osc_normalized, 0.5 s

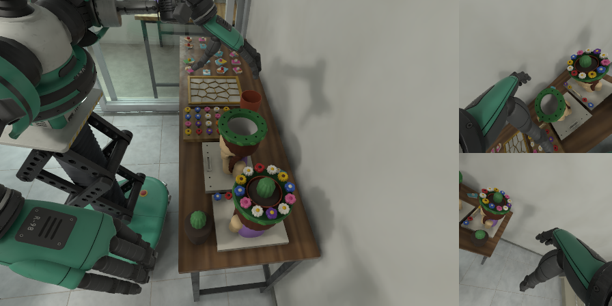R 367 -462 454, 0 0 -100, 100 0 0, 96, tips 15 -12 123, 21 106 124, 4 106 125, -13 107 122, -28 104 102. L 501 -8 459, 0 0 -100, -100 0 0, 96, tips 15 32 110, 21 -124 112, 4 -126 113, -13 -126 109, -30 -121 88. Base. Camera 510 -557 814, 4 63 -77, 99 6 10

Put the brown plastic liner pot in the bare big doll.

[0.000, 0.000, 0.000, 0.000, 0.000, 0.000, -1.00, 0.000, 0.000, 0.000, 0.000, 0.000, 0.000, 0.000, 0.000, 0.000, 0.000, 0.000, 0.000, 0.000, 0.000, 0.000, 0.197, 0.544, -0.424, -0.004, -0.016, -0.068, -1.00, 0.006, -0.015, 0.016, 0.000, 0.045, 0.025, 0.001, 0.038, 0.019, 0.001, 0.029, 0.021, -0.004, 0.024, 0.019, 0.000, 0.000, 0.000]
